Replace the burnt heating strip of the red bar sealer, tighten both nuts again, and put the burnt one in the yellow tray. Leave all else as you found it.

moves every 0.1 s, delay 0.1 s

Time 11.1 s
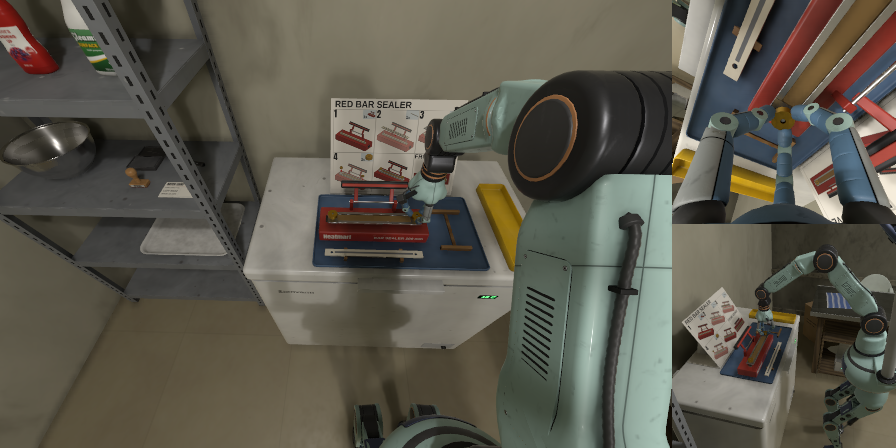C552 R557643370500600500475500597021t500480647i516508646m485510646e555532297 E500552

R501500500500447499500m506493496
R501500500500447499500
R501499499500447499500
R501500500500448499500
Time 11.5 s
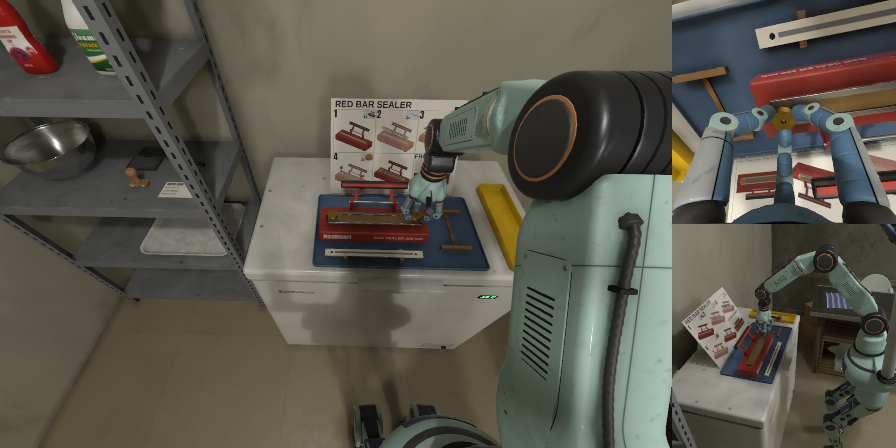C552 R557643370500600500413500549021t500481646i516509646m485510646e555532297 E500552

R502500500500447500500t500511495i489489493m505493497
R502499500500447500500
R502500500500447499500
R501500501500447499500
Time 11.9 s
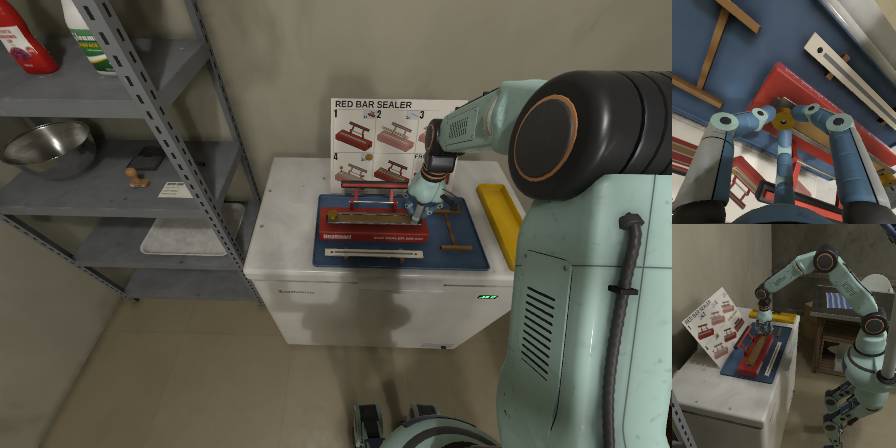C552 R557643369500600500404500472021t500481646i516510646m484510646e555532297 E500552

R501499501500447499500
R501499501501448500500
R501500501501452500500
R501500501500460499500
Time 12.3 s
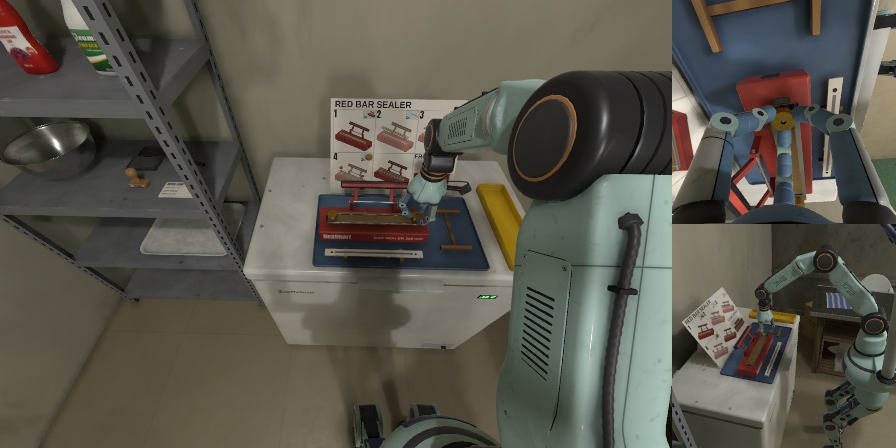C552 R557643369500600500452500412021t500481646i515510646m484510646e555532297 E500552

R501499502500477499500
R501499502501492500500
hold
hold
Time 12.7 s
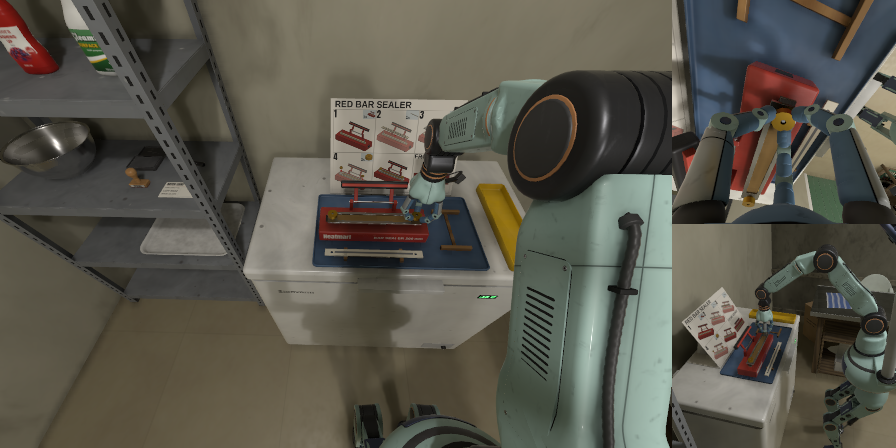C552 R557643369500600500480500402021t500481646i515510646m483510646e555532297 E500552

R500500502500503500500t500508497i492492496m504495498
R500500502500507500500t500503499i498497499m502498499
R501499501500516500500t500499500i501500500m499500500
R501500501500526500500t500497500i503501500m497501500
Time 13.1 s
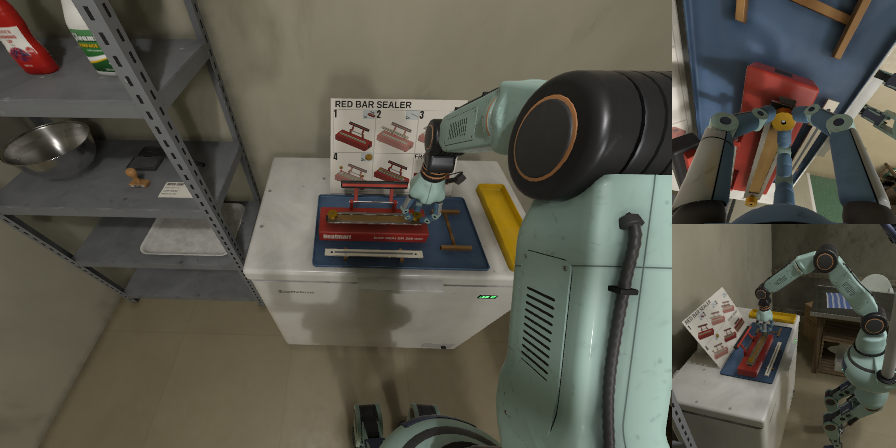C552 R557643369500600500473500404022t500481646i516510647m483511646e555532297 E500552

R500500501500540500500t500495500i504502500m496501500
R500500501500550500500
R500500500500553500500t500498500i503502500
R500500500500554501500i502501500
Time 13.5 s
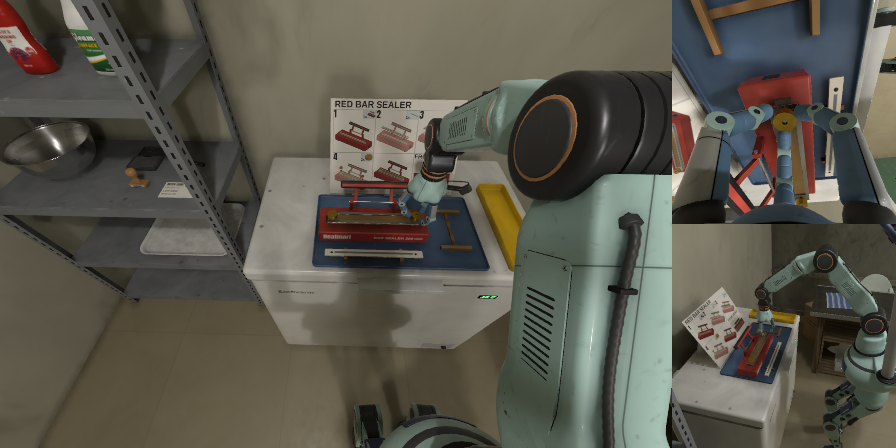C552 R557643369500600500421500438031t500476647i519512647m480512647e555532297 E500552

R500500500501555501500m499500500
R500500500500554500500t500499500i501500500
R500500500500554500500
R500500500500554501500
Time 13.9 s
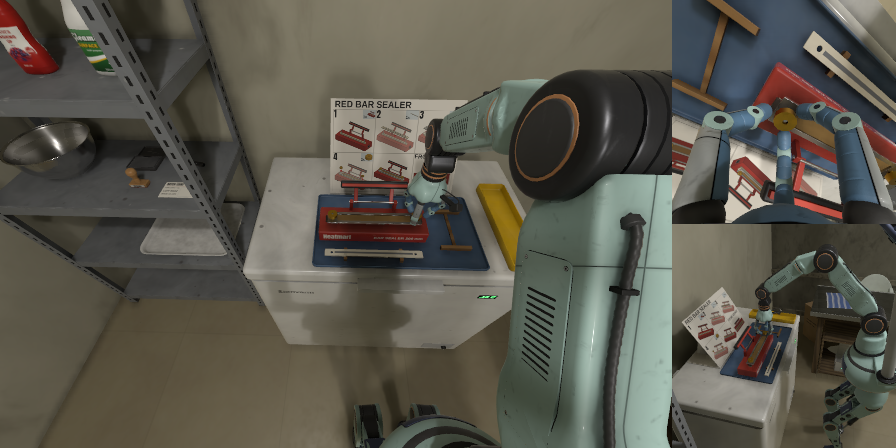C552 R557643370500600500401500516033t500475646i521513647m479512647e555532297 E500552

R500500500500555501500
R500500500500554500500
R500500500500554500500
R500500500500555501500
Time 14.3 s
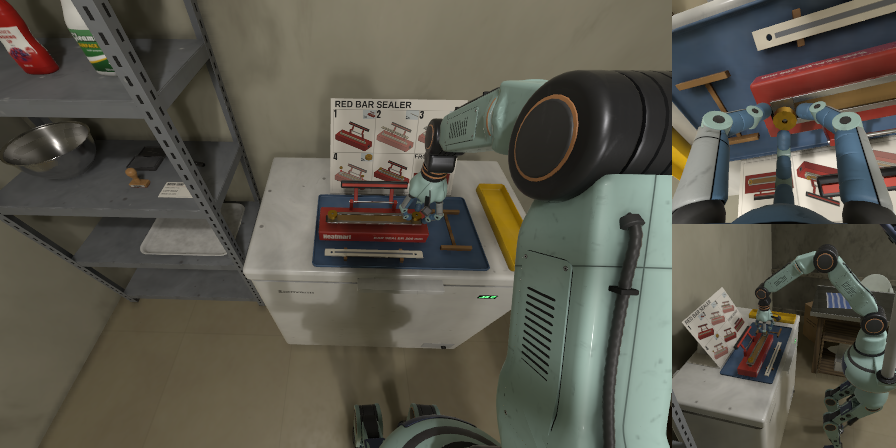C552 R557643369501600500445500583033t500475646i521513647m479512647e555532297 E500552

R500500500500554501500
R500500500500554501500
R500500500500554500500
R500500500500555500500
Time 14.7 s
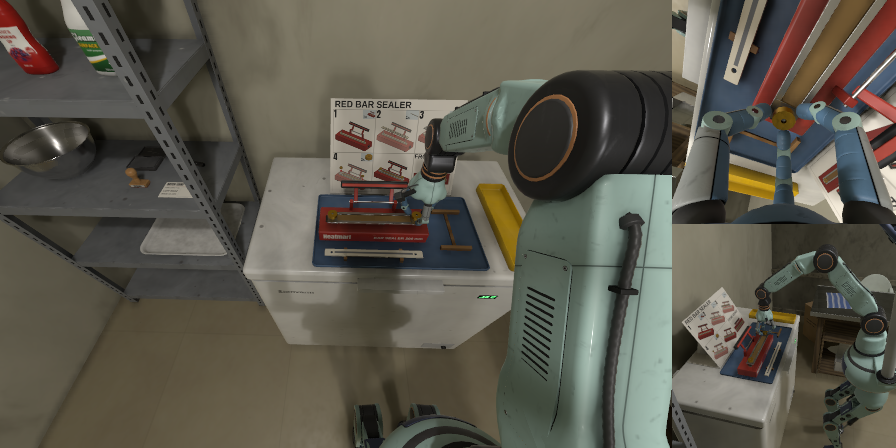C552 R557643369500600500524500597033t500475646i521513647m479512647e555532297 E500552

R500500500500554501500
R500500500500554501500
R500500500500555500500
R500500500500554500500
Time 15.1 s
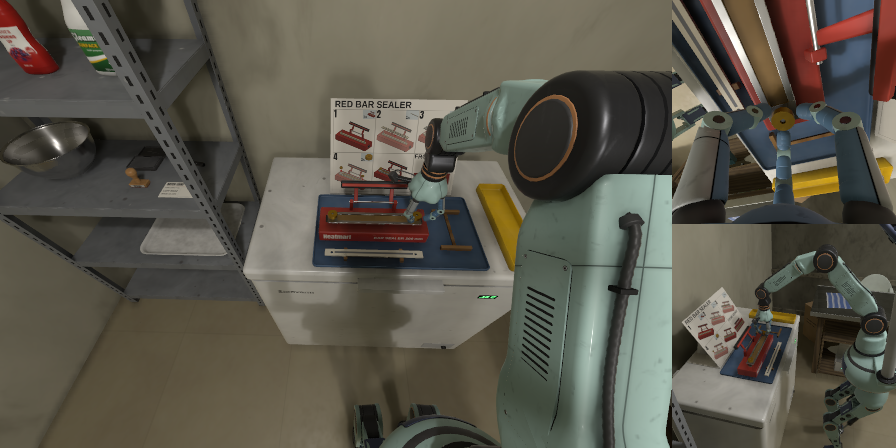C552 R557643369500600500588500548033t500475646i521513647m479512647e555532297 E500552

R500500500500554500500
R500500500500554500500
R500500500501554501500
R500500500501554501500
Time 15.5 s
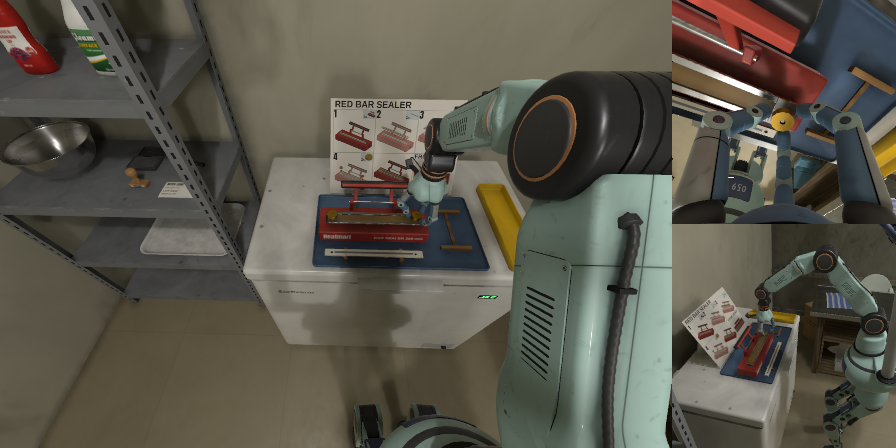C552 R557643370500600500595500469033t500475646i521513647m479512647e555532297 E500552

R500500500500555500500
R500500500500553500500
R500500500500548500500
R500500500500540500500
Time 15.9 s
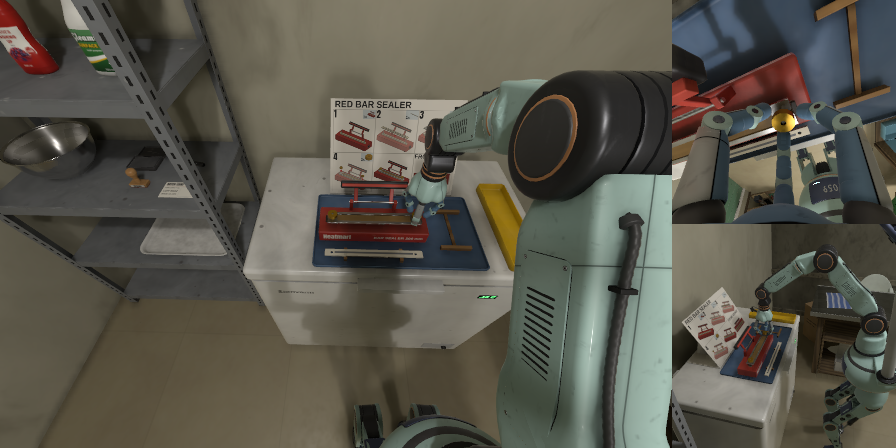C552 R557643369500600500543500410033t500475646i521513647m479512647e555532297 E500552

R499500500500523500500
hold
hold
hold
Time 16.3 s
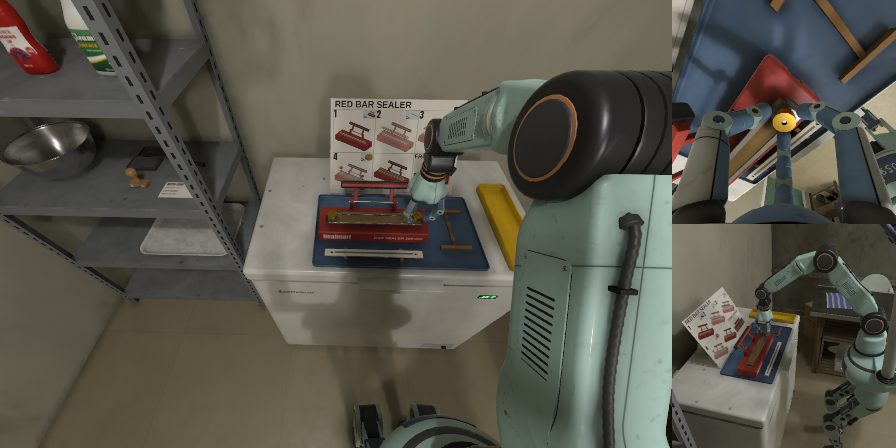C552 R557643369500600500515500401033t500475646i521513647m479512647e554532297 E500552

Rt500505500i496497500m505498500
R500500500500498500500
R500500500500496500500t500505500i496497500m505498500
R500500500500494500500t500505500i495497500m502499500
R500500500500483500500t500505500i495497500m500500499
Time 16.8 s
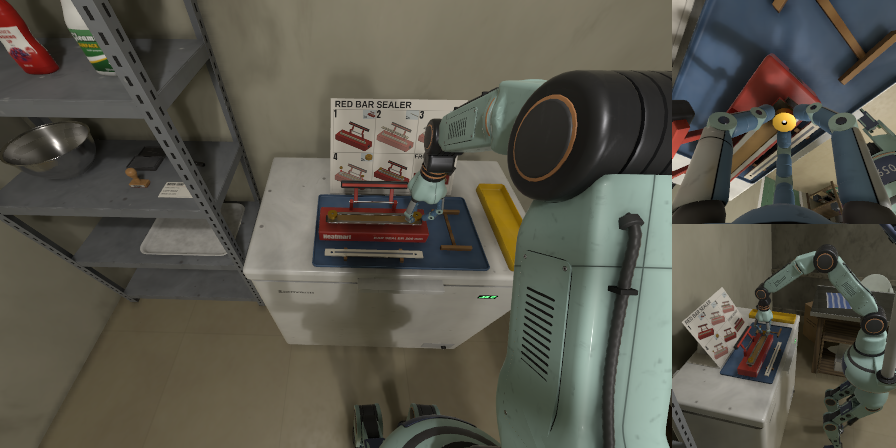C552 R557643369500600500519500402025t500480647i518510647m482511647e554532297 E500552

R500500500500471500500t500502499i497498498m504498498
R500500500500460500500t500505497i493495496m510495496
R500500500500451500500t500506496i492494494m512495495
R500500500500446500500t500507497m512495495
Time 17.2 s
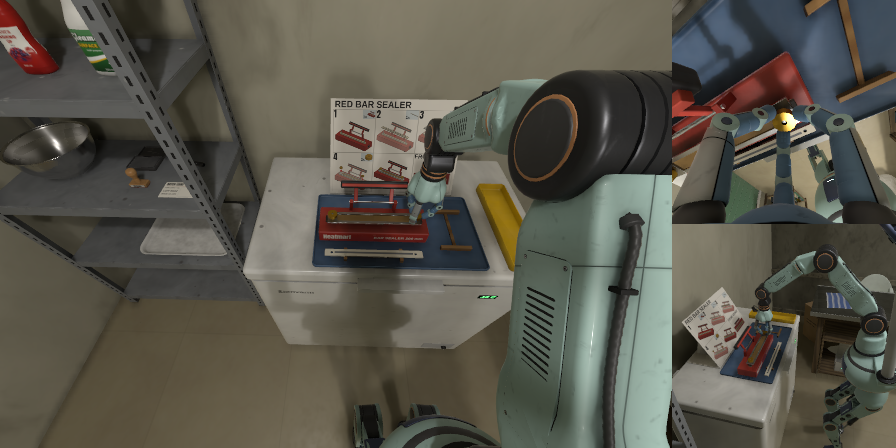C552 R557643369500600500563500423022t500481646i516510647m482509647e555532297 E500552

R501499500500446499500t500507497i490493495m513495495
R501499500500446499500t500508496i489493494m514495494
R500499501500446500500t500509496i489493494
R500499501500446500500
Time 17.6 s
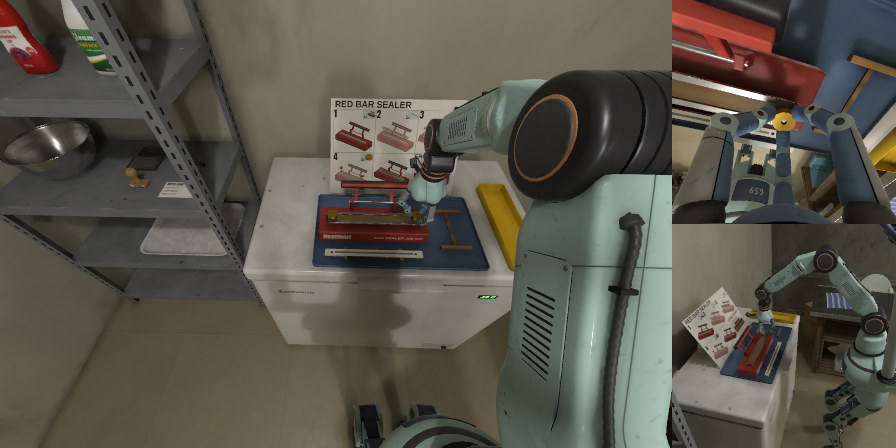C552 R557643369500600500600500494021t500481646i516509646m483509646e555532297 E500552

R501499501500446500500
R501499501500446499500
R500499501501446499500
R500499501500446500500
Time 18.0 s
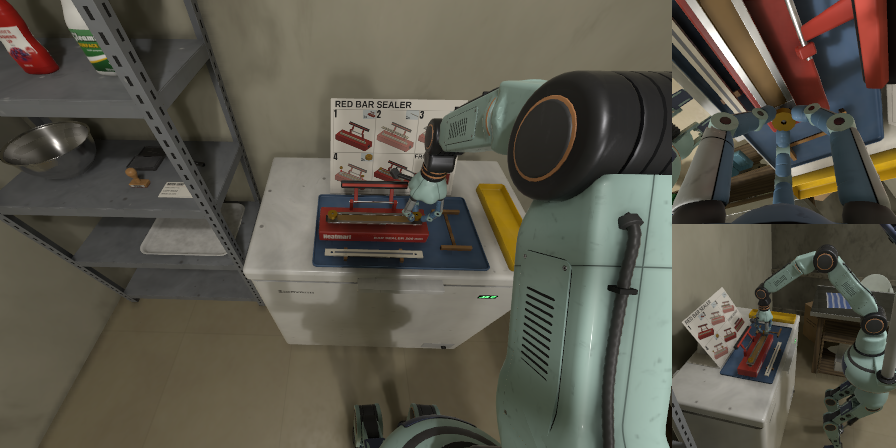C552 R557643369500600500573500568021t500481646i516509646m483509646e555532297 E500552

R500499501500446500500
R500499501500447500500
R500499501500446499500
R500499501500445499500
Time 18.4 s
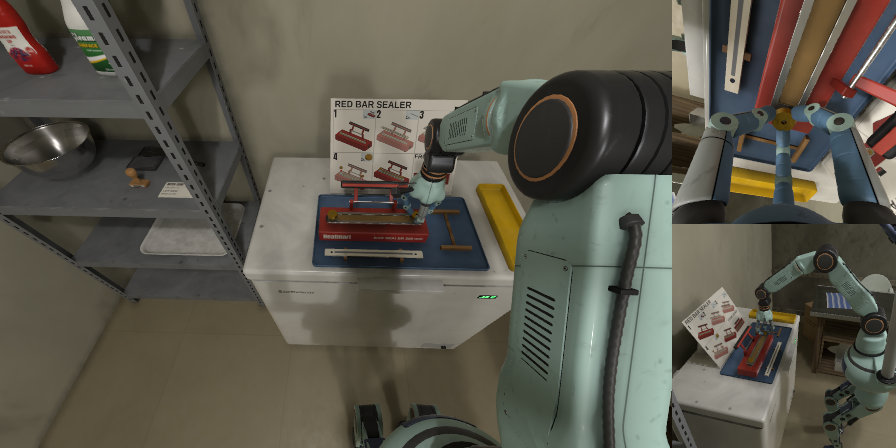C552 R557643369500600500500500600021t500481646i516509646m483509646e554532297 E500552

R500499501500446500500
R500499501500447500500
R500499500500446500500
R500499500500445500500
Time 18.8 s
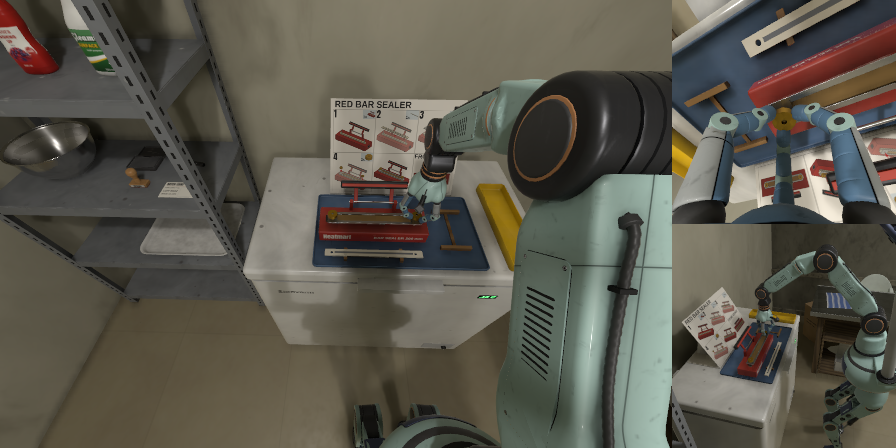C552 R557643369500600500427500568021t500481646i517509646m484509646e555532297 E500552

R500499500500446500500
R500499500501446499500
R500499500501446499500
R500499500500446499500
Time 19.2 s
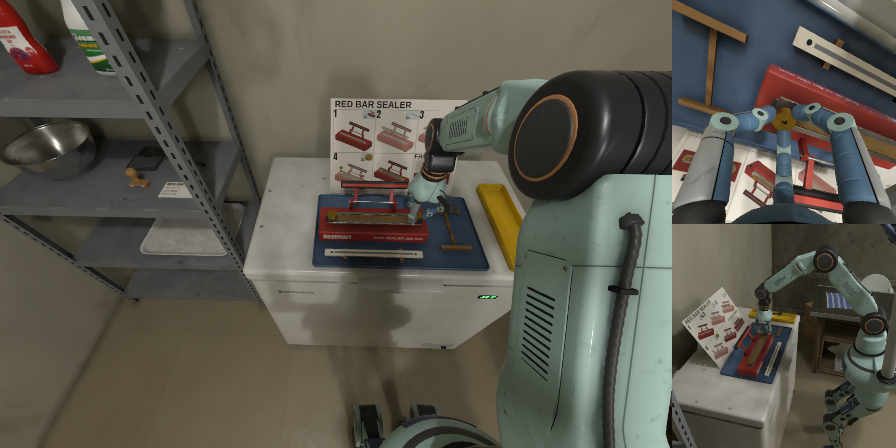C552 R557643369500600500400500494021t500481646i517509646m484509646e555532297 E500552

R500499500500446500500
R500499500500447500500
R500499500500447499500
R500499500500452499500
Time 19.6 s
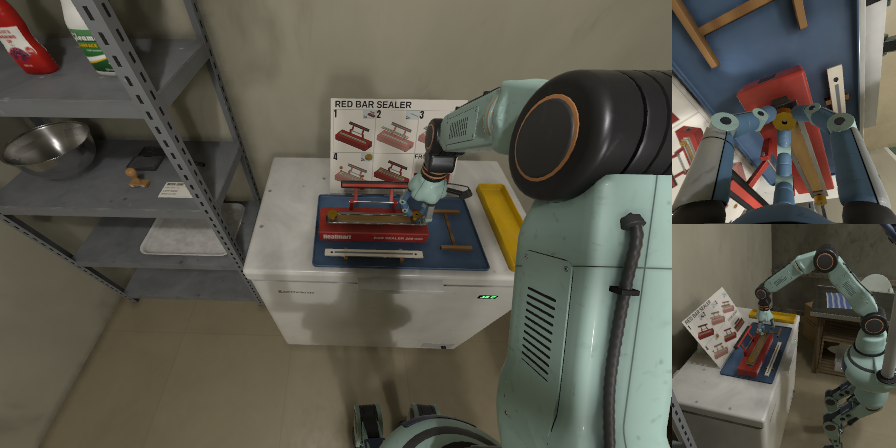C552 R557643369500600500436500423021t500481646i517509646m484509646e555532297 E500552

R500499500500460500500i488493494m513496494
R501499500500477500500
Rt500507497i489494495m511497495
R500499500500499500500t500506498i491494496m511497496
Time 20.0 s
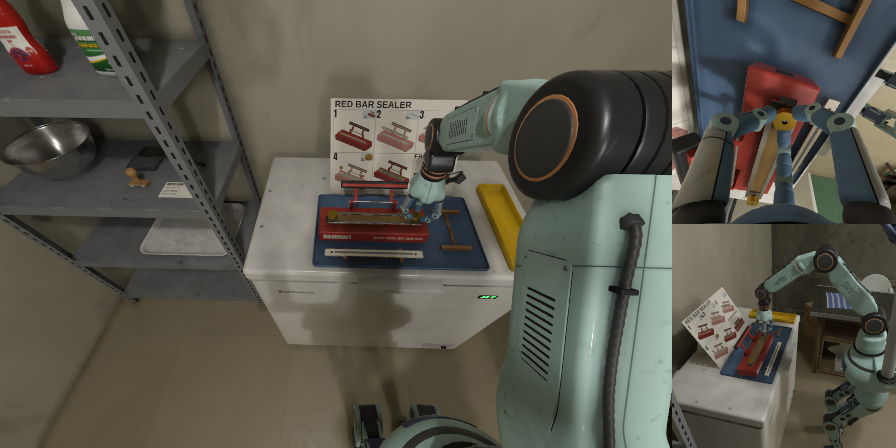C552 R557643369500600500479500402021t500482646i517509646m484510646e555532297 E500552

Rm510497496
Rt500504498i493496497m508498497
R501500500500502500500t500501499i497499499m503499499
R501500500500506500500t500499500i501501500m499500500
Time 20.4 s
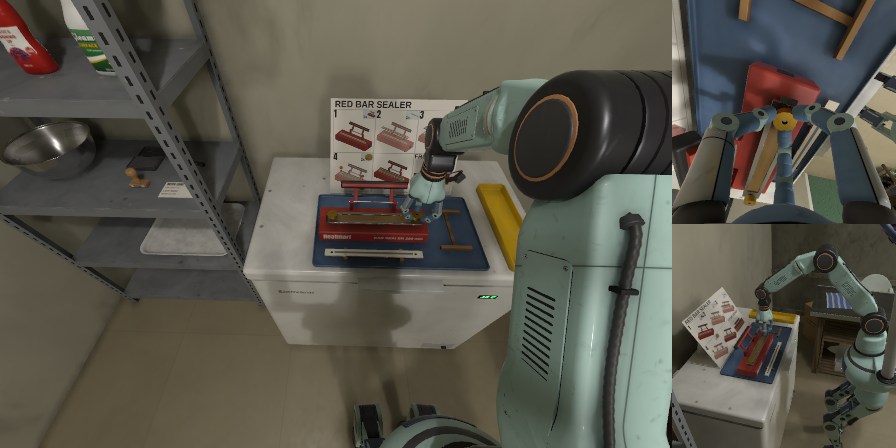C552 R557643369500600500479500402022t500481646i517510647m483510647e555532297 E500552

R500500500500515500500t500497500i503502500m497501500
R500500500500526500500t500496500i504502500m496502500
R500500500500539500500
R500500500500549500500
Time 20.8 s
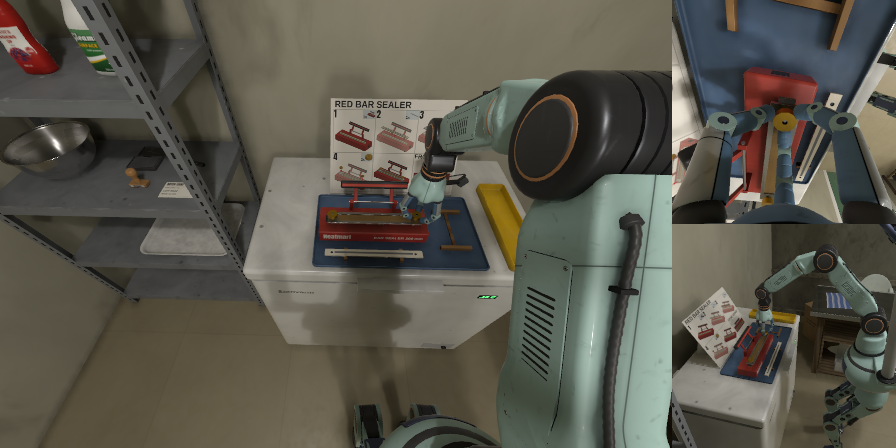C552 R557643370500600500450500413029t500478646i520511647m480512647e555532297 E500552

R500500500500553500500t500498500i501501500
R500500500500554501500
R500500500500555501500
R500500500500554500500
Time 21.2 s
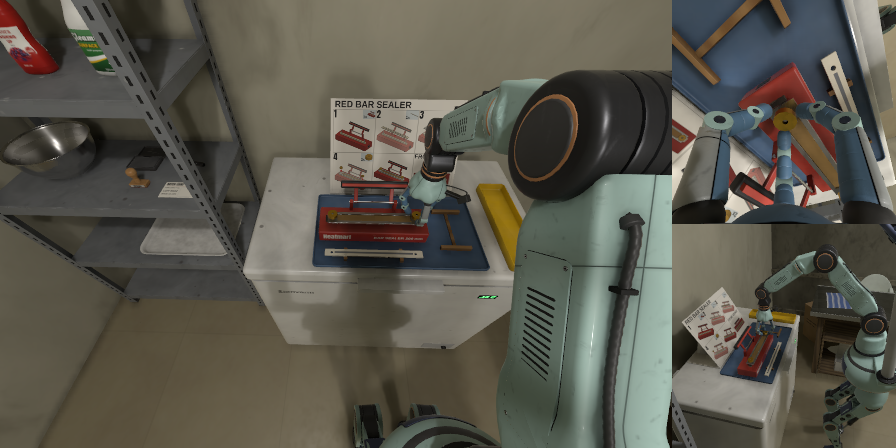C552 R557643370500600500403500476033t500475646i521512647m479513647e555532297 E500552

R500500500500554500500
R499500500500555501500
R500500500500554501500
R500500500500554501500
